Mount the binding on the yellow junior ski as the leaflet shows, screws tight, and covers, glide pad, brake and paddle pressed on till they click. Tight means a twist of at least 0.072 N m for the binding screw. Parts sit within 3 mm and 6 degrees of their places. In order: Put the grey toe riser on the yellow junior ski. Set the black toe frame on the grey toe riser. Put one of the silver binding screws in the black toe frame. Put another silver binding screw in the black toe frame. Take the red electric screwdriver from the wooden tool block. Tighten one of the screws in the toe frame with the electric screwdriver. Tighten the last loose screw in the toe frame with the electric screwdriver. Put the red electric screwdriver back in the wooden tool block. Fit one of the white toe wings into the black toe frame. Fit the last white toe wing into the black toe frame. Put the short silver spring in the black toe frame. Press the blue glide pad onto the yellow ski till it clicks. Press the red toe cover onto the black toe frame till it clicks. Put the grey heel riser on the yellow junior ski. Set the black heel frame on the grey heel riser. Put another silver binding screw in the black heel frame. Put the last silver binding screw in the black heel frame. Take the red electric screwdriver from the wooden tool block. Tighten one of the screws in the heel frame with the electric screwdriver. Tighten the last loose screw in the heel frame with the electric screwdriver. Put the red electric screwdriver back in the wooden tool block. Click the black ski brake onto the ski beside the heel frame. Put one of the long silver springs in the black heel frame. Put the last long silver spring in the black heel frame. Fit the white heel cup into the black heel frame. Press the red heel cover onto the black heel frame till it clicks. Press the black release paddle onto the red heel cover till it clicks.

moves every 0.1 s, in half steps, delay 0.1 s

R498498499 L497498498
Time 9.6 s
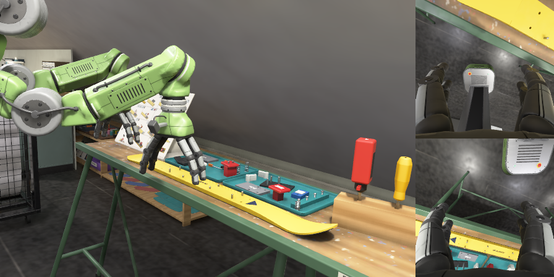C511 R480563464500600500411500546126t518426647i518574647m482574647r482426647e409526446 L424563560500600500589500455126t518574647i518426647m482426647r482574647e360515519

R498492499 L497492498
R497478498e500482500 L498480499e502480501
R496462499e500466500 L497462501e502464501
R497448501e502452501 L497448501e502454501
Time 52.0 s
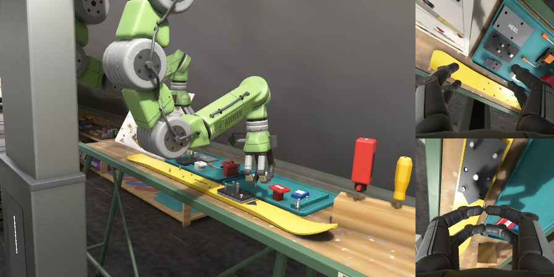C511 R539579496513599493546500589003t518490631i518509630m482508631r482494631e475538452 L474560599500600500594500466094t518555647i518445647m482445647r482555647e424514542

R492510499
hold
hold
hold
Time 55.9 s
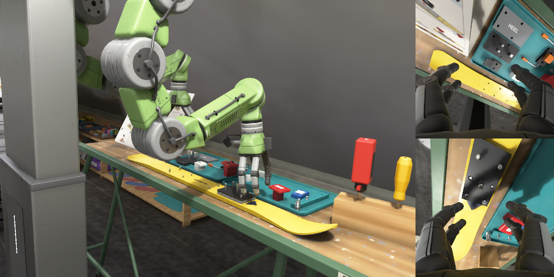C511 R537580496513599494546500589094t518445649i518555649m482555649r482445649e473538450 L474560599500600500594500466094t518555647i518445647m482445647r482555647e424514542

hold
Rr500495499
Rt500499500
Rt500501500m500500499r500501500
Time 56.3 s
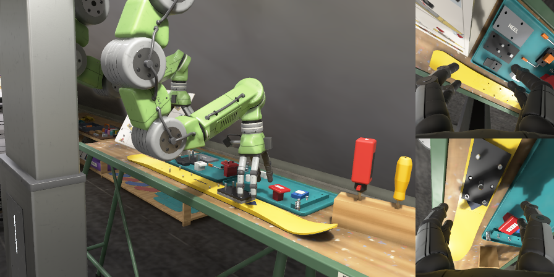C511 R537580496513599494546500589126t518426646i518573647m482573647r482426646e473538450 L474560599500600500594500466094t518555647i518445647m482445647r482555647e424514542

R505490495t500511500i500494500m500494500r500507500
R514476490500500502500t500513500i500489500m500489500r500512500
R527458485500502502500t500511500i500489500m500488500r500511500
R538444481502502502500t500507500i500490500m500489500r500511500
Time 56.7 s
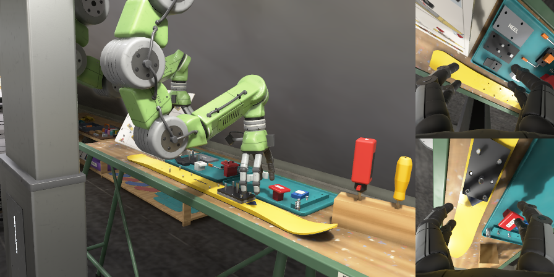C511 R539576494512599494546500589112t518437647i518565647m482565647r482435647e474538451 L474560599500600500594500466094t518555647i518445647m482445647r482555647e424514542

R552428473502502502500t500505500i500490500m500489500r500511500
R563416467501504504500t500505500i500490500m500488500r500511500
R572410463501504504500t500505500i500490500m500488500r500511500
R577412460501504504500t500506500i500490500m500490500r500510500
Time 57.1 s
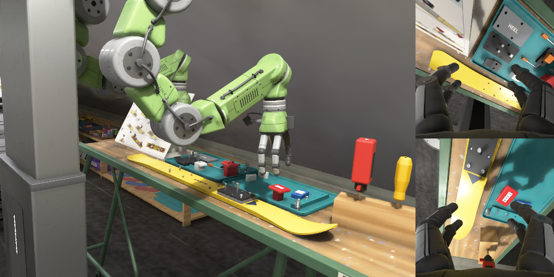C511 R550561489509599495548500588093t518444647i518553647m482551647r482448647e482531456 L474560599500600500594500466094t518555647i518445647m482445647r482555647e424514542

R581416458501504504500t500507500i500491500m500495500r500505500
R583420457502504502500t500508500i500497500m500497500r500504500
R588428455502504502500t500502500r500501500
R592436452503504505500t500497500i500498500m500496500r500504500
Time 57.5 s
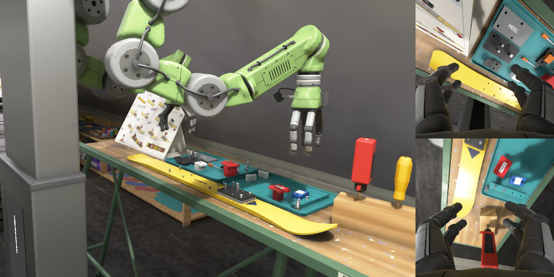C511 R568544480506600496550500587076t518453647i518545647m482544647r482455647e496515459 L474560599500600500594500466094t518555647i518445647m482445647r482555647e424514542

R594446453503504505500t500500499m500499500r500501500
R592458452504506503500t500505500
R581472458502504502500t500506500
R565482468502504500500t500501500i500498499m500498500r500502500
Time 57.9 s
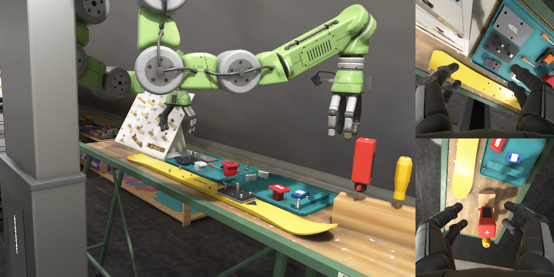C511 R587534471501600499553501585073t518454647i518543647m482542647r482457647e514501458 L474560598500600500594500466094t518555647i518445647m482445647r482555647e424514542

R547492476t500500499m500498500
R532496484500502498500t500501500i500501500m500501500r500499500
R518498491t500502500r500499500
R507498497500500500500i500501500
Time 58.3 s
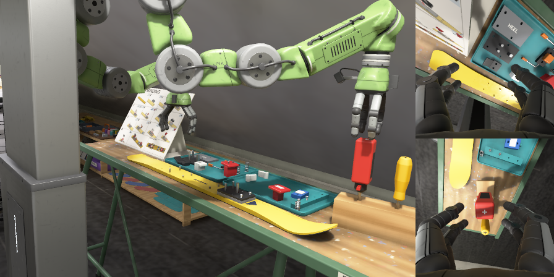C511 R597533466500600499555501584070t518456646i518542647m482542647r482458647e525497457 L474560598500600500594500466094t518555647i518445647m482445647r482555647e423514542

hold
hold
R496498499500500498500
hold
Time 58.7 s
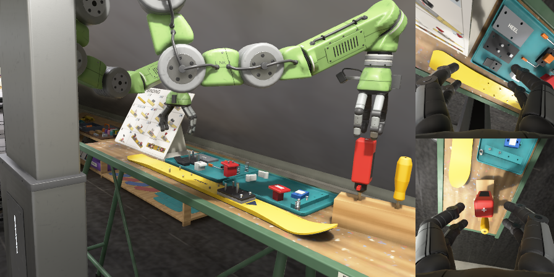C511 R598533466499600500554501584070t518457647i518542647m482543647r482457647e526497457 L474560598500600500594500466094t518555647i518445647m482445647r482555647e423514542

R496502499
R496516501500504500500
R494536501500506500500e494524501
R494564499e486530499
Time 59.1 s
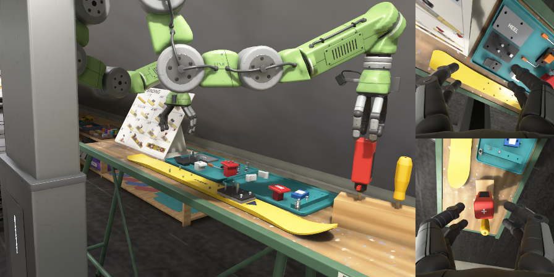C511 R597535466500600500556500583070t518457647i518542647m482543647r482457647e526499457 L474560598500600500594500466094t518555647i518445647m482445647r482555647e423514542

R496580499500502500500e486538499 Le502498502
R496580499
R498568500
R498552500500500498500
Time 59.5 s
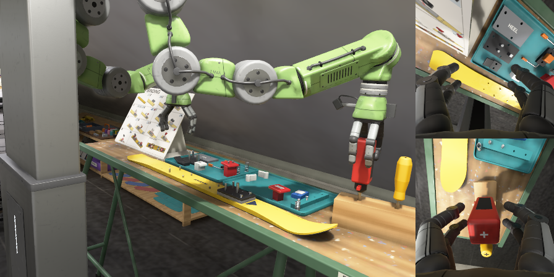C511 R597551466499600500557501582070t518457647i518542647m482543647r482457647e523506456 L474560598500600500594500466094t518555647i518445647m482445647r482555647e423514542

R498536500
R496518499
hold
hold
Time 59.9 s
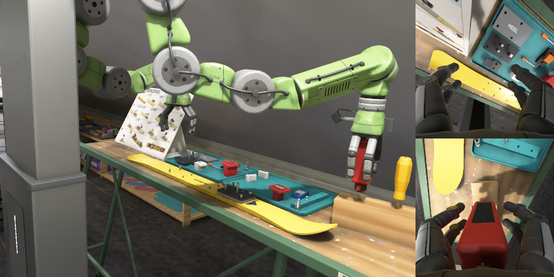C511 R597558466500600500557500582070t518457647i518542647m482543647r482457647e522511456 L474560598500600500594500466094t518555647i518445647m482445647r482555647e423514542

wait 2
Ri500499500m500499500
Rt500505500i500495500m500495500r500505500
hold
Rt500505500i500495500m500495500r500505500
Rt500505500i500495500m500495500r500505500
